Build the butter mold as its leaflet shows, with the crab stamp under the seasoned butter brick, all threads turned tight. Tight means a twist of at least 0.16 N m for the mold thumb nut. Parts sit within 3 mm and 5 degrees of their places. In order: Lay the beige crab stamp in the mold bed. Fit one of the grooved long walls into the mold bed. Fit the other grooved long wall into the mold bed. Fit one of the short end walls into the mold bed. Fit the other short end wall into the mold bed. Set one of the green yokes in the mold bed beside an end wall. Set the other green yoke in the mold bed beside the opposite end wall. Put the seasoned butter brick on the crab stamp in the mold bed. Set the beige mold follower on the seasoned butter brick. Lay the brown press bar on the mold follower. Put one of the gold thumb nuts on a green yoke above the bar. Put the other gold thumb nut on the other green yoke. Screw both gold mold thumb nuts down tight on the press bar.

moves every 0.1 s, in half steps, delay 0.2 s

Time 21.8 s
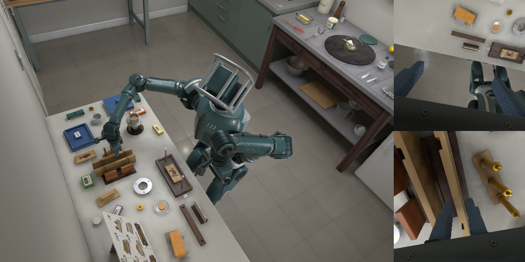C550 R411844489500600500450500586023e438769556 L530728385500600501450499587110e590708412

R500508500
hold
R500500500500500500477
R500500500
hold
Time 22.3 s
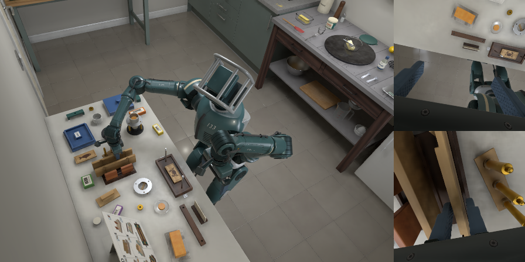C550 R412849489500600500450500586023e437772556 L530728385500600501450499587110e590708412

hold
hold
hold
R500454500
R500410500
R499386499
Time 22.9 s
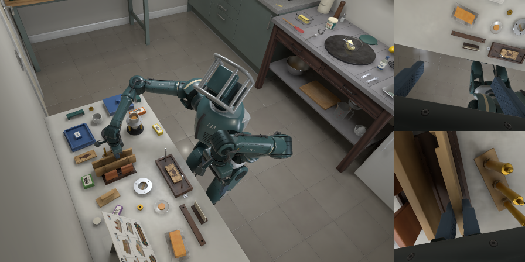C550 R412849488500600500450500586012e437772556 L530728385500600501450499587110e590708412

R504390499500502500500e505446506
R513392496500508500500
R526400493500514500500
R546420488500524500500
R563442483500532500500
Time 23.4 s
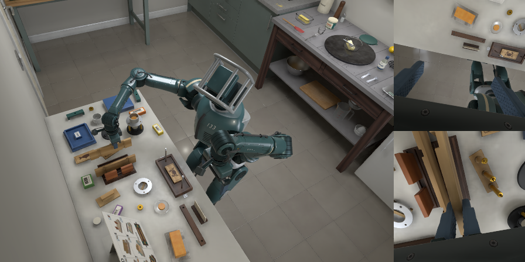C550 R413822488500600500452500588012e439760559 L530728385500600501450499587110e590708412

R573466482500536500500
R576484482500536500500
R576496482499536499500e505480490
R574500481499536499500
R574500481500538500500
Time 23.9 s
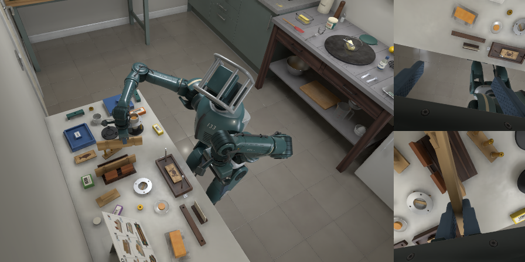C550 R430808484499600500478500598012e440752559 L530728385500600501450499587110e591708412

R576500482500538500500
R576500482500538500500
R574498481500536500500
R574498481499536499500
R574498484499538499500e510476466
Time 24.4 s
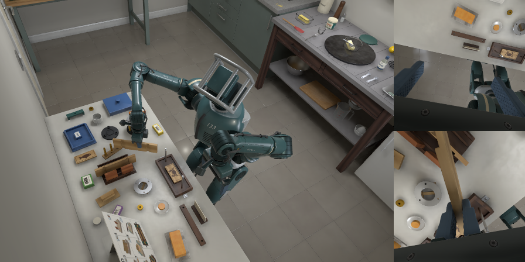C550 R450809480499600500513500599012e441747554 L530728385500600501450499587110e590708412

R574500484500538500500
R574500481500538500500
R574498481500538500500
R574498484500536500500
R576498482500536500500
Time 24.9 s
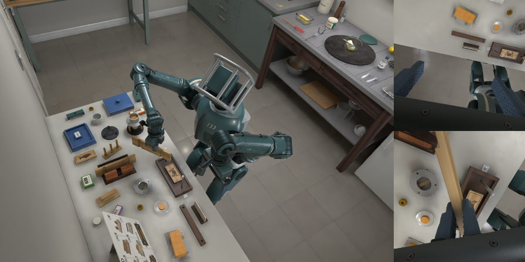C550 R470809475500600500546500589012e444741544 L530728385500600501450499587110e590708412

R574500481500538500500e526470449
R574500481499538499500e531468448
R573504482500536500500
R572514483500536500500
R564522485500532500500
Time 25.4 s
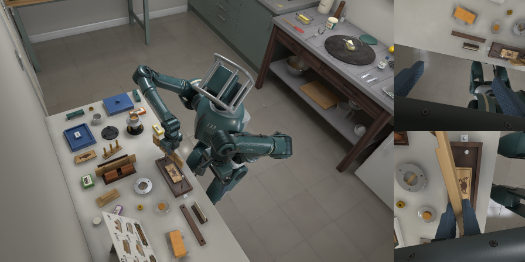C550 R491809470500600500573500568012e450734530 L530728385500600501450499587110e590708412

R540516490499520499500
hold
R499500501
R499500501
R500506500
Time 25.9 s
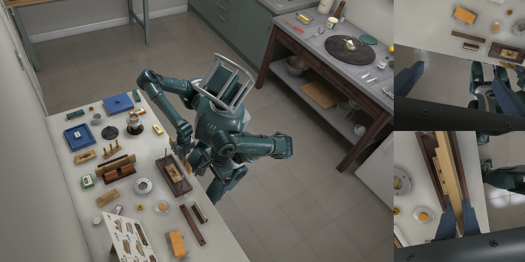C550 R504812467500600500586500550012e457731519 L530728385500600501450499587110e591708412

R500532500
R500560503
R500574503
R500578503
R501578504e504528469
